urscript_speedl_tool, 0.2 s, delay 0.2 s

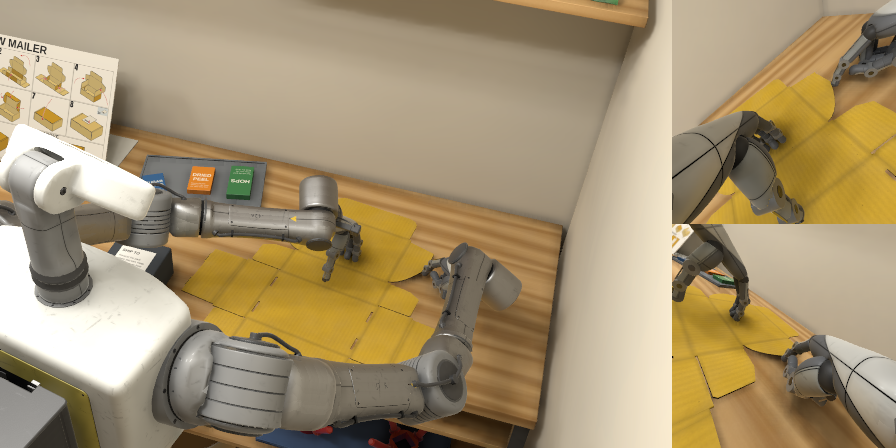R 292 1307 1243, -22 96 15, -14 -19 97, 0, tips 27 86 101, 30 113 133, 5 44 69, -11 41 63. L 83 1282 1298, -4 97 -22, -48 -21 -85, 90, tips 10 2 133, 25 -105 135, 6 -102 134, -11 -105 131. Base. Camera 2111, 4 67 74, 100 -6 0

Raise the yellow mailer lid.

speedl(in_tool([0.039, 0.014, 0.013, -0.32, 0.49, 0.20]), a=5) # right
rq_move(255) # right
set_thumb([0.000, 0.000, 0.000]) # right
set_index([0.004, 0.012, -0.009]) # right
set_middle([0.000, 0.000, 0.000]) # right
set_ring([0.000, 0.000, 0.000]) # right
speedl(in_tool([-0.002, 0.001, -0.001, 0.00, 0.00, 0.00]), a=5) # left
rq_move(14) # left
set_thumb([0.000, 0.000, 0.000]) # left
set_index([0.000, 0.000, 0.000]) # left
set_middle([0.000, 0.000, 0.000]) # left
set_ring([0.000, 0.000, 0.000]) # left
set_base([0.000, 0.000, 0.01])
